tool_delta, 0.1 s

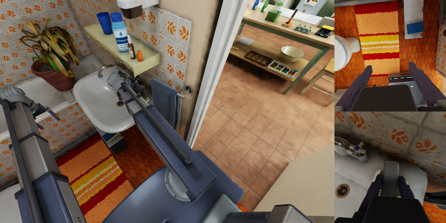R -186 641 656, 29 79 54, 88 -1 -48, 35. L -689 691 425, 0 100 0, 74 0 68, 80. Camera 1584, 0 80 59, 100 0 0

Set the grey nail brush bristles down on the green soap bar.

R498504506500495500490 L500500501
